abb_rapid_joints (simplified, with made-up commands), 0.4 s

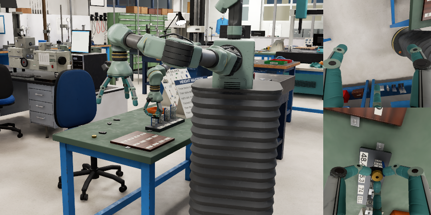R joints 93 49 -121 104 -116 73 -105, 465 -289 67, 0 0 -100, 77 -63 0, 29, tips 0 -23 132, 19 11 132, -19 12 132. L joints 114 71 -101 106 -122 122 -97, 424 419 304, 0 0 -100, 0 -100 0, 142, tips 0 82 147, 71 -41 147, -71 -41 147. Torso joints 430. Base. Camera -39 1744 582, 22 -95 -22, -97 -22 1
T_ROB_R: MoveAbsJ [92.8,48.9,-120.8,104.1,-116.1,72.5,-104.6], v10, fine, tool0;
T_ROB_R: g_MoveTo 29.2;
T_ROB_R: Set_thumb [0.0,-23.0,132.4];
T_ROB_R: Set_index [19.4,11.0,132.3];
T_ROB_R: Set_middle [-19.3,11.5,132.1];
T_ROB_L: MoveAbsJ [113.5,70.8,-101.4,105.9,-121.7,121.7,-96.8], v10, fine, tool0;
T_ROB_L: g_MoveTo 142.1;
T_ROB_L: Set_thumb [0.0,82.0,146.6];
T_ROB_L: Set_index [71.1,-41.0,146.5];
T_ROB_L: Set_middle [-71.1,-41.1,146.5];
Set_torso [429.9];
Set_base [0.0,0.0,0.0];

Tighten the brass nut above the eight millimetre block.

T_ROB_R: MoveAbsJ [96.0,47.5,-126.0,104.2,-113.1,68.4,-146.2], v60, fine, tool0;
T_ROB_R: g_MoveTo 20.1;
T_ROB_R: Set_thumb [0.0,-18.0,132.4];
T_ROB_R: Set_index [15.4,9.0,132.3];
T_ROB_R: Set_middle [-15.3,9.5,132.1];
Set_base [-0.2,-0.1,0.0];
